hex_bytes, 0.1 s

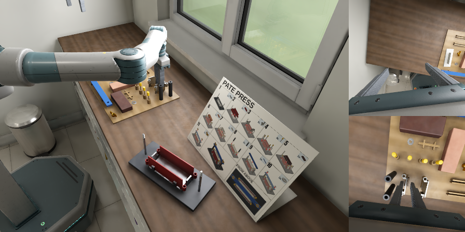R -73 733 1036, 0 100 0, -53 0 84, 24. L -558 503 1463, 0 100 0, 76 0 -65, 128. Base. Camera 795, 0 68 73, 100 0 0

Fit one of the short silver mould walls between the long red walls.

800800800800800800FF8800800800800800800000800800800
